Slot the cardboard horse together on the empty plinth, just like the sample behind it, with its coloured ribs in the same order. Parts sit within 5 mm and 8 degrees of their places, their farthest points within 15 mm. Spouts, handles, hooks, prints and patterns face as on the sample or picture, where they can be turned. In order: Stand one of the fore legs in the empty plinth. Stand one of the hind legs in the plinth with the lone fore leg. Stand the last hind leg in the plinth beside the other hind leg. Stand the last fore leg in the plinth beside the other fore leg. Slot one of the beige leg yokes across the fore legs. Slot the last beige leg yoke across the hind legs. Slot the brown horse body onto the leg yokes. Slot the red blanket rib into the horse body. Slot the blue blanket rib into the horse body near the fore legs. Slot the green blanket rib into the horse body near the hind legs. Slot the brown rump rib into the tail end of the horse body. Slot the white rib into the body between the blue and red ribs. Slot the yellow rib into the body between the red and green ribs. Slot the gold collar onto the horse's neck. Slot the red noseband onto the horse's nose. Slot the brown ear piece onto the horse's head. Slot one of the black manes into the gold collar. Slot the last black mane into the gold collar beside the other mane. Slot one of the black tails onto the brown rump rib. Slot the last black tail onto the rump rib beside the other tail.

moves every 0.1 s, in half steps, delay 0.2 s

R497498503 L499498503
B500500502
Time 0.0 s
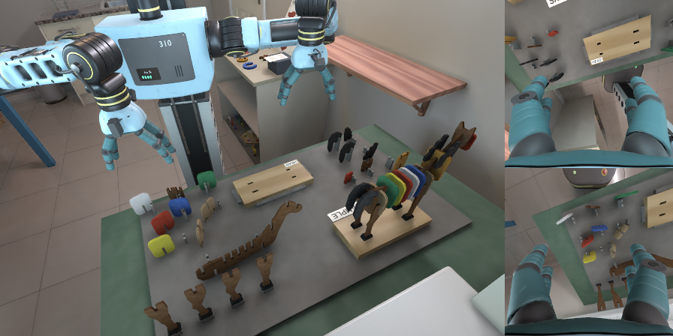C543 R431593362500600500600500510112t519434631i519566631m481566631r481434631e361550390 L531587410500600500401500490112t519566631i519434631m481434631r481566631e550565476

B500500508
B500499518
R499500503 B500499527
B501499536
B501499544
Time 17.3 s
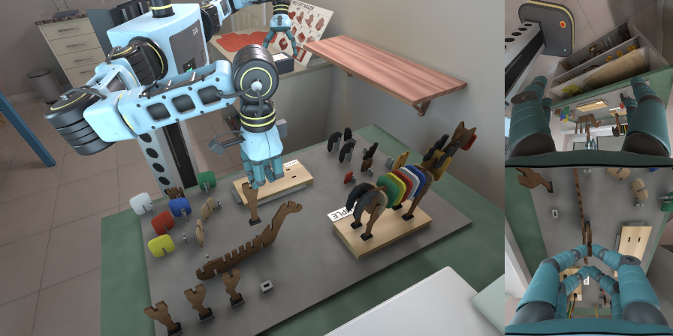C543 R500597346501600499460501592000t519494630i519508631m481505630r481496630e425559346 L522597523493591458599500484112t519566631i519434631m481434631r481566631e468563594

R536514650
R546512649
R558512643e598486528
R567512638
R577514630t500528481i500457461
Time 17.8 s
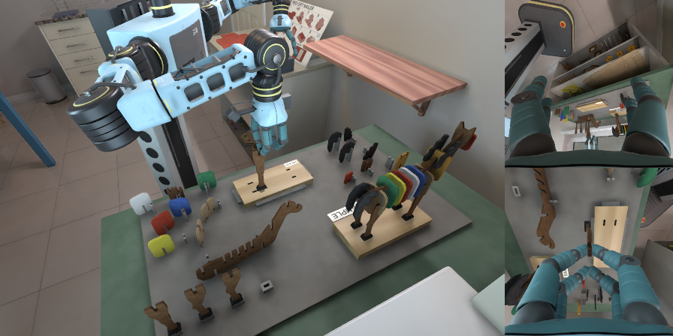C543 R506599375500600499460501592000t519494630i519508631m481505630r481496630e434559348 L522598523493591459599500484112t519566631i519434631m481434631r481566631e468563594

R583516622
R582528607
R573538592
R553546564
R530546539
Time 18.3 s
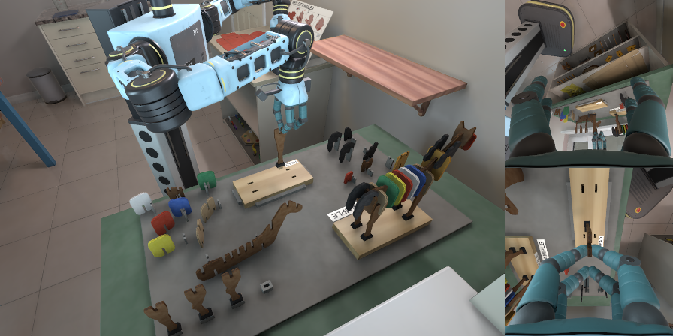C543 R521603399500600500460500592000t519494630i519508631m481505630r481496630e455557357 L522598523493591458599500484112t519566631i519434631m481434631r481566631e468563594

R513534519
hold
hold
hold
hold
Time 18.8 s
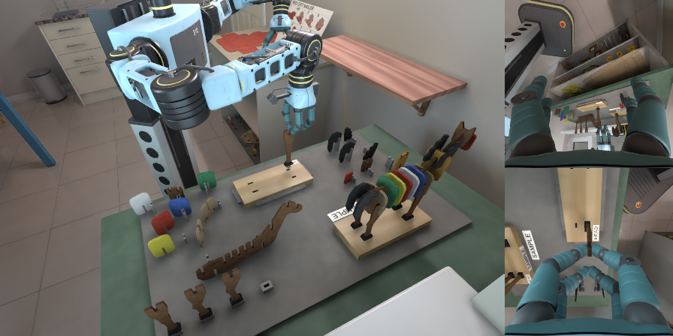C543 R526609405500600500460500592000t519494630i519508631m481505630r481496630e463560362 L522598523493591458599500484112t519566631i519434631m481434631r481566631e468563594

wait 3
R497500497
Ri500457460
R497500497
hold
hold
R496504501
R495506504
R493506504
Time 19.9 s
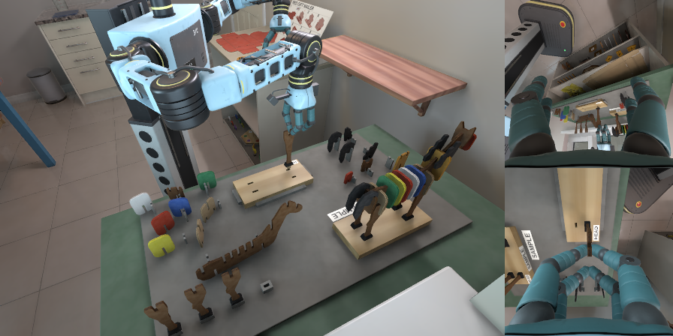C543 R526610405500600500460500592000t519494630i519508631m481505630r481496630e463560362 L522598523493591458599500484112t519566631i519434631m481434631r481566631e468563594

R495504504
hold
hold
hold
hold
R498502501
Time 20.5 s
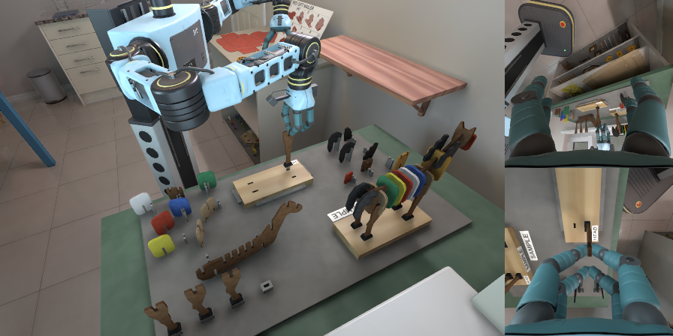C543 R526611406500600500460500592000t519494630i519508631m481505630r481496630e463560362 L522598523493591458599500484112t519566631i519434631m481434631r481566631e468563594

R498508501
R497512503
R496514501
R497514499
R499514496503500501500
R501514496
R500514494505500503500
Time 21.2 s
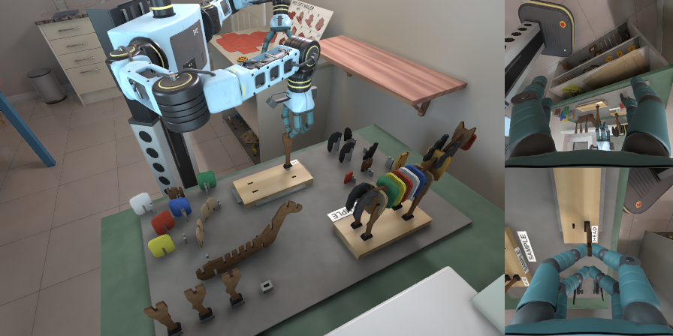C543 R526613406500600500460500592000t519494630i519508631m481505630r481496630e463561362 L522598523493591458599500484112t519566631i519434631m481434631r481566631e468563594

R502514493
R502514493505500503500t500527482i500457459
R500510494
R499506496e497496499
hold
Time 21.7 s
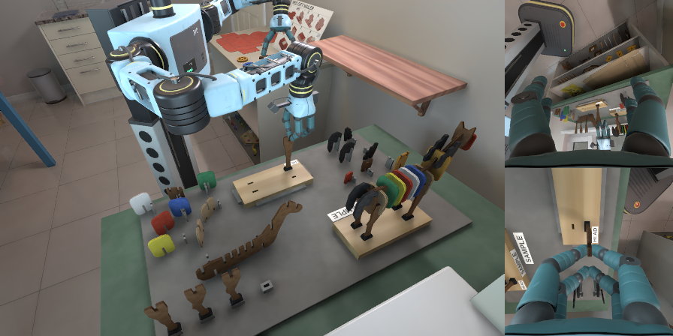C543 R526616405499600503460497592000t519494630i519508631m481505630r481496630e463563362 L522598523493591458599500484112t519566631i519434631m481434631r481566631e468563594

hold
hold
hold
Rt500524485i500461467m500465471r500535470
Rt500511495i500481489m500483490r500517490
